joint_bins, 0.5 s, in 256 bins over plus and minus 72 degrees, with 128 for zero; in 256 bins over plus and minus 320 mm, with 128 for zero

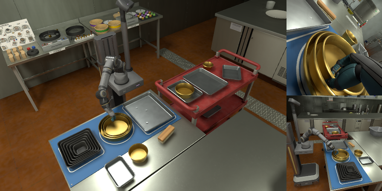R joints 43 39 -3 76 38 44 -68, 505 -333 843, -3 -1 -100, 100 0 -3, 0, tips 14 26 106, 18 40 99, 4 38 95. Torso joints 434. Base. Camera 1524 -700 1990, -63 41 -66, 57 82 -5

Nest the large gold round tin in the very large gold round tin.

126 123 125 121 123 138 137 75 128 125 127 128 134 130 128 134 131 128 128 128 128
